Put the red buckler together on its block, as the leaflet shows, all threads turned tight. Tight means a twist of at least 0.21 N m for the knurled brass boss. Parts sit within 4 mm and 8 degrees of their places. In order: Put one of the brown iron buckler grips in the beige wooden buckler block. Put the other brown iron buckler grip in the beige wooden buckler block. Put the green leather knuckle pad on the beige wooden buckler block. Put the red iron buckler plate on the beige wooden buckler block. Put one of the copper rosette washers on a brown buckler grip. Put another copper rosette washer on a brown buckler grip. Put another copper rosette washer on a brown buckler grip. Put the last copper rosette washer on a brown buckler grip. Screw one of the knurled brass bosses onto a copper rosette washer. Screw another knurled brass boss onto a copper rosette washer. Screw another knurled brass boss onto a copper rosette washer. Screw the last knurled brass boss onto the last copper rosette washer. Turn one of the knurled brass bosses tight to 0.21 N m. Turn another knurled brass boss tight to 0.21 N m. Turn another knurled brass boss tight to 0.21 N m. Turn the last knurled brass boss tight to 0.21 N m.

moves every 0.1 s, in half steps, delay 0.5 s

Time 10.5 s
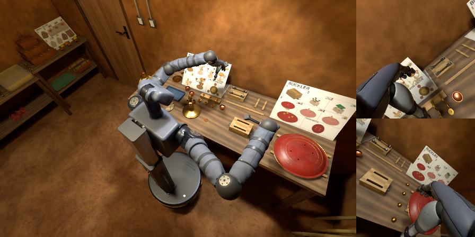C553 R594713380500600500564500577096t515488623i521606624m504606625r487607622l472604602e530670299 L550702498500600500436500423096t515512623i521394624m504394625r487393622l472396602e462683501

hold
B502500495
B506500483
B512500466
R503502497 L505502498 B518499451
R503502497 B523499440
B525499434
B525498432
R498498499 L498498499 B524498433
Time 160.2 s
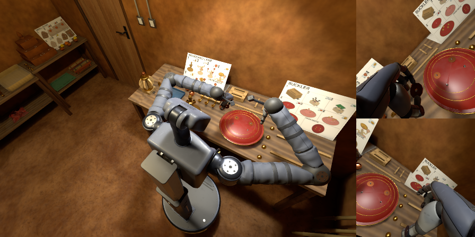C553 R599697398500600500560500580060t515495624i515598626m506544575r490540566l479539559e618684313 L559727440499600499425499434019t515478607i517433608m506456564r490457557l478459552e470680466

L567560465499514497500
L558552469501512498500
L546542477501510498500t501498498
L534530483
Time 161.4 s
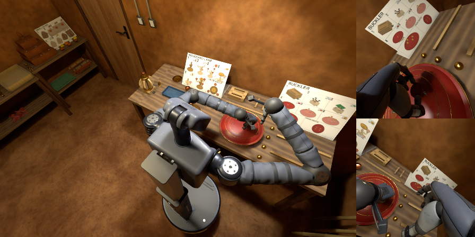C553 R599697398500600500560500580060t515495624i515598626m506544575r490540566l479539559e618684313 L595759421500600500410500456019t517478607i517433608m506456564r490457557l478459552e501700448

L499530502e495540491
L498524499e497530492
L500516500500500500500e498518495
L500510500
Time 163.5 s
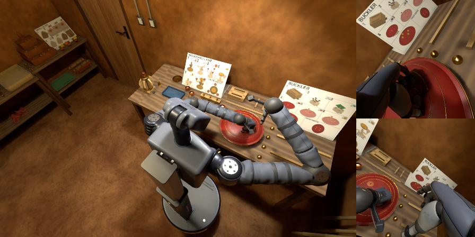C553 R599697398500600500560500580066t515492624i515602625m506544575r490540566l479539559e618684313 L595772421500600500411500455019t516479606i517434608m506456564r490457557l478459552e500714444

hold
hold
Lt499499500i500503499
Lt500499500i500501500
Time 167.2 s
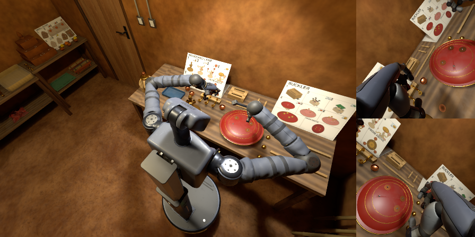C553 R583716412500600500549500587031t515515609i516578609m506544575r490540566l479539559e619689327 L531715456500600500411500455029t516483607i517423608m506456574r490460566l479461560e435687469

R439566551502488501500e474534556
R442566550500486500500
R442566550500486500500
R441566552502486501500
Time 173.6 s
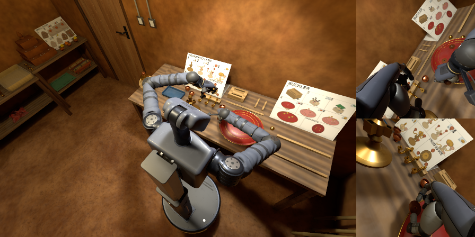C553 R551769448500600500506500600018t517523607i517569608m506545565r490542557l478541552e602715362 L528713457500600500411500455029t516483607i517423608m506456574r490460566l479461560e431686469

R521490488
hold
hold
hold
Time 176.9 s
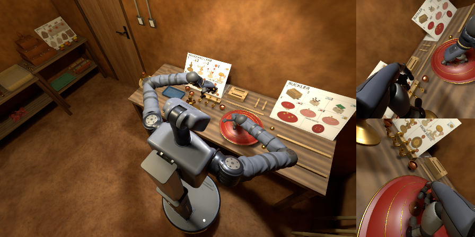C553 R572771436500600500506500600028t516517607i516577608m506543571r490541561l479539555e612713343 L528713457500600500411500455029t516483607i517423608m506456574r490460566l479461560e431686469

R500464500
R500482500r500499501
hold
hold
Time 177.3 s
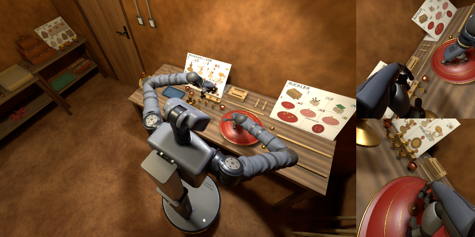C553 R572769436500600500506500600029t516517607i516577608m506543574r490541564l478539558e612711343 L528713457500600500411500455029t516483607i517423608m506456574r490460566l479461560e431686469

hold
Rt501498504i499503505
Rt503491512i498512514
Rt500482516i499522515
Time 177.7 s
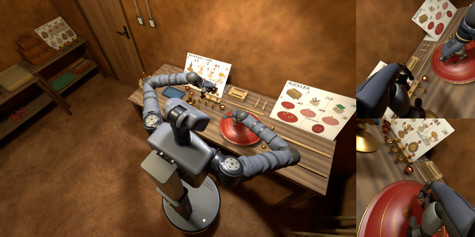C553 R572761436500600500506500600029t516517607i516577608m506543574r490541566l479539559e613708343 L528713457500600500411500455029t516483607i517423608m506456574r490460566l479461560e431686469

Rt497476512i500523509
Rt499482505
Rt499489500i501505500
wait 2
R517500486500506500500t500505501i500496501e506494483
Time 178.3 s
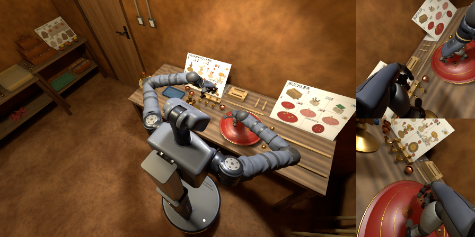C553 R572761436500600500506500600045t518507619i514591622m506543574r490540566l479539559e613708343 L528713457500600500411500455029t516483607i517423608m506456574r490460566l479461560e431686469

R536500470500512500500t500513501i500489501e512488464
R550500459500514500500t500515501i500488501
R558500450500516500500t500512500i500486500
R568500443500518500500t500512500i500487500
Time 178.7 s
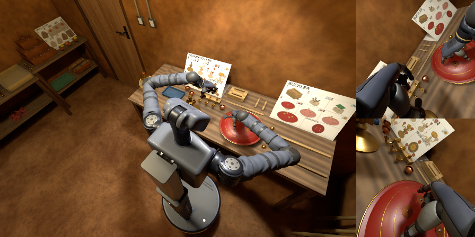C553 R572762436500600500506500600071t516488623i515606624m506543574r490540566l479539559e613708343 L528713457500600500411500455029t516483607i517423608m506456574r490460566l479461560e431686469

R572500439500520500500t500513500i500487500
R575498438500522500500t500503500i500498500
R575500438500522500500t500506500i500495500m500500499r500500499l500501499
R575504438498522499500t500501500m500500501r501500500l500500501e499480429
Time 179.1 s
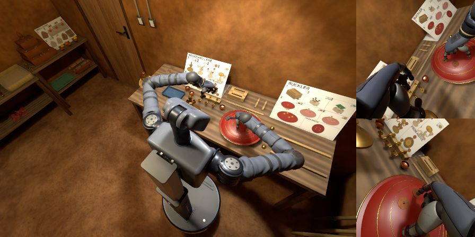C553 R578762431500600500513500599054t516500625i515595625m506543574r490540566l479539559e615707336 L528713457500600500411500455029t516483607i517423608m506456574r490460566l479461560e431686469

R574510439498522499500t500503500i500495500l500500501e497478435
R570526444500522500500t500503500i500496500m500500501r500500501l500500501
R561542449500520500500t500499500i499500500
R551548457500518500500t500504500i500496500m500500499r499500499l500500499
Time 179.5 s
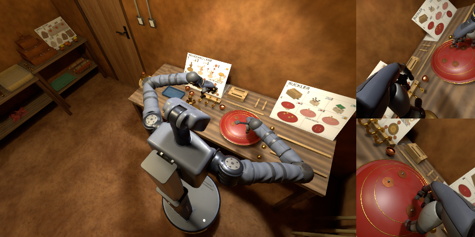C553 R594761418500600500527500596034t516513625i515581625m506543574r490540566l479539559e617705319 L528713457500600500411500455029t516483607i517423608m506456574r490460566l479461560e431686469

R543544465500516500500t500503500i500499500r499500500l501500500
R532538473498512499500i501496500r500500499l500500499
R523528480498510499500t499500500i500500501r500500501l500500501
R513514491t499500500i500501500m500500501
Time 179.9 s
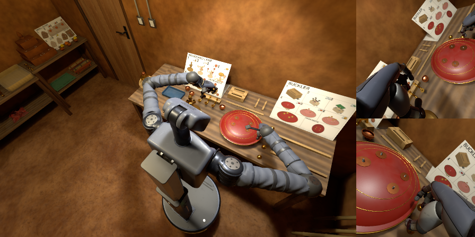C553 R609764405500600500543500590030t516515625i515577625m506543575r491540566l479539560e616701305 L528713457500600500411500455029t516483607i517423608m506456574r490460566l479461560e431686469

R503504497
R500500500
Rl500500499
R500502500
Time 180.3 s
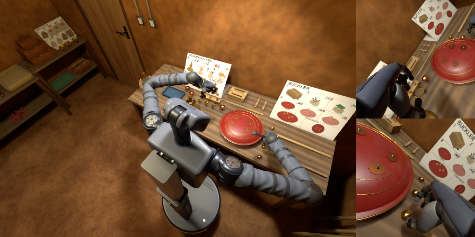C553 R619774397500600500553500585026t516518625i515575625m506543574r490540566l479539559e615703299 L528713457500600500411500455029t516483607i517423608m506456574r490460566l479461560e431686469

R498510499
R498520499
R498530499
R499534497
R501532498503500499500
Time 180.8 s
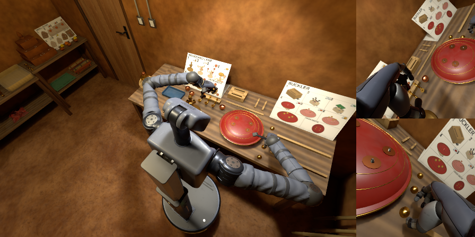C553 R621776396500600499555501583026t515518625i515576625m506543575r490540567l478539560e615703298 L528713457500600500411500455029t516483607i517423608m506456574r490460566l479461560e431686469

R500526500
R500522500
R500516500
R498510499
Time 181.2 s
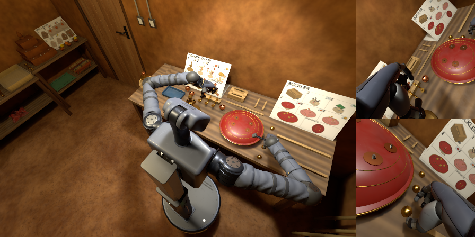C553 R620780396500600499555501583026t515518625i515576625m506543575r490540567l478539559e614704299 L528713457500600500411500455029t516483607i517423608m506456574r490460566l479461560e431686469

hold
R500502500t501505500i500496500
Rt501505500
Ri500496500
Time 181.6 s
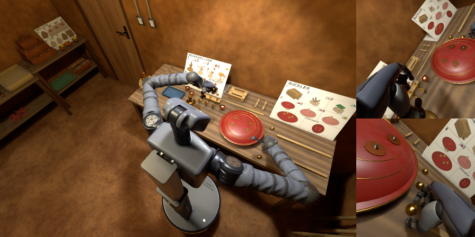C553 R621786395500600501555499583026t515518625i515576625m506543575r490540567l478539559e614707300 L528713457500600500411500455029t516483607i517423608m506456574r490460566l479461560e431686469

Rt501506500i500496500
Ri499496500
Rt500506500i499496500
Rt500506499i500495500
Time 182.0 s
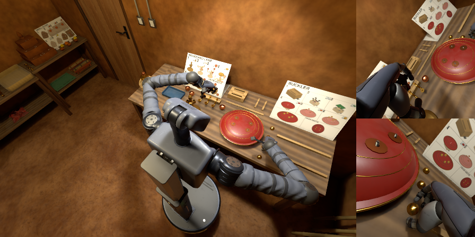C553 R620787395500600500555500583025t514519625i515574625m506543575r490540567l478539559e614708300 L528712457500600500411500455029t516483607i517423608m506456574r490460566l479461560e431686469

Rt500507499i500495500
Rt500506500i501500500
Rt500503499i500497499m500500499r500500499
Rt501507498i501492498m500500498r500501498l501500499
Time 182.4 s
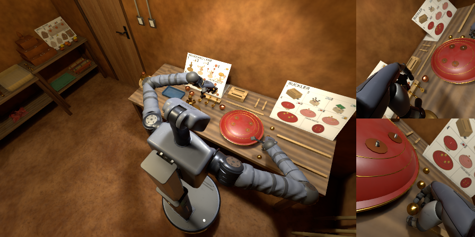C553 R620787395500600500555500583019t515522625i515569625m506543575r490540567l478539559e614708300 L528713457500600500411500455029t516483607i517423608m506456574r490460566l479461560e431686469

Rt501511497i501487497m500500497r500500497l501501497
Rm500500497r500500497
Rt501512497m500500497r500500497l501501497
Ri502489497m500500497r500500497
Rm500500497r500500497l500500498
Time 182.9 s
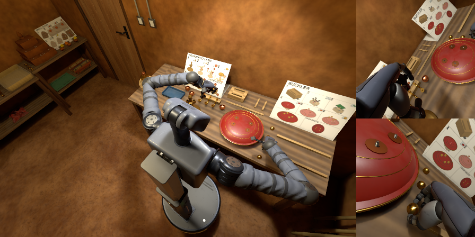C553 R620787395500600501555499583015t515526625i515568626m506543575r490540566l478539559e614708300 L528713457500600500411500455029t516483607i517423608m506456574r490460566l479461560e431686469

hold
R500500500m500500497r500501497l500500498
R500494500
R500488500t501509498i501490498m500500497r500501497l500501498
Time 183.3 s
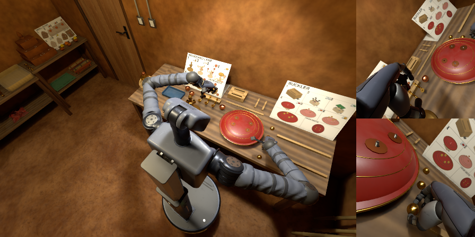C553 R620787396500600501555499583014t515526624i515566625m506544570r490540562l479540556e614708300 L528713457500600500411500455029t516483607i517423608m506456574r490460566l479461560e431686469

R500478500t500506499i500494499m500500497r500501498l500501498
R500470500t500505499i500495499m500501499l500501499
R499460502500498500500r500501501l501500501
R497450507500494500500t500506499i501493498m500500501
R492438516500486500500t500507499i501492498e505472498
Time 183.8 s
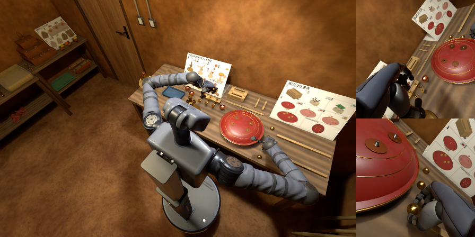C553 R620787395500600500555500583013t515526624i515566625m507544567r490541559l479540553e614708300 L528713457500600500411500455029t516483607i517423608m506456574r490460566l479461560e431686469

R489430524500478500500t501509498i502491497r500501499l500500499
R486426531499470502500t501510498i502490498m500501499
R483430536499466502500t501511497i502489497m500501498r500501498l500501498
R481442546500466500500t500512497
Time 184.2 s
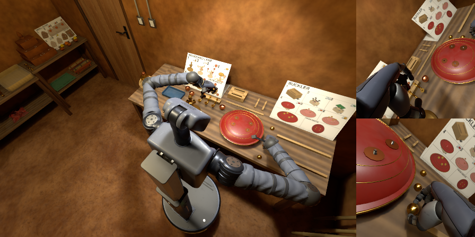C553 R620781396500600501555499584014t515526624i515567626m507544565r490542557l478541552e614705299 L528713457500600500411500455029t516483607i517423608m506456574r490460566l479461560e431686469

R476456553500466500500t501512497
R471474564500464500500
R469490572500464500500
R468498575500466500500e506504578
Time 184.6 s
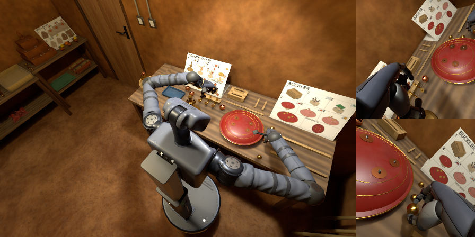C553 R618766400500600500541500591014t515526624i515566625m507544565r490543557l478541552e615700299 L528713457500600500411500455029t516483607i517423608m506456574r490460566l479461560e431686469

R468498574500468500500
R471498564500470500500
R475498555502474501500
R480498544503480499500
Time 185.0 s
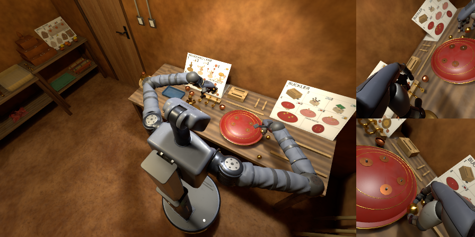C553 R613757412500600500516500599014t515526624i516566625m507545563r490543556l478542551e617699308 L528713457500600500411500455029t516483607i517423608m506456574r490460566l479461560e431686469

R486500531501486498500
R492500516500492500500
hold
hold
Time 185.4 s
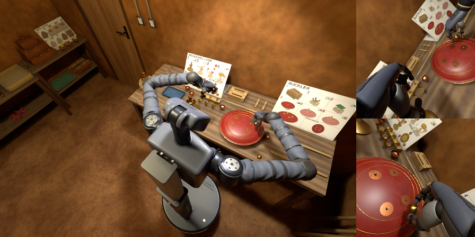C553 R606757427500600499491501600014t515526624i516566625m507545563r490543556l478542551e618700324 L528713457500600500411500455029t516483607i517423608m506456574r490460566l479461560e431686469

hold
hold
R498512499
R498524499
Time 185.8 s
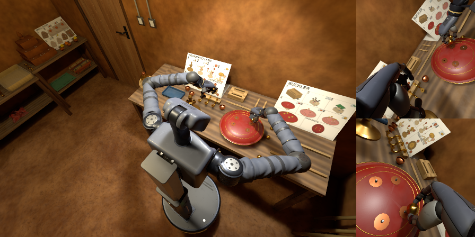C553 R603756434500600500480500598014t515526624i516566625m507545563r490543556l478542551e617701332 L528713457500600500411500455029t516483607i517423608m506456574r490460566l479461560e431686469

R498528499
R500524500
R500518500
R498512499
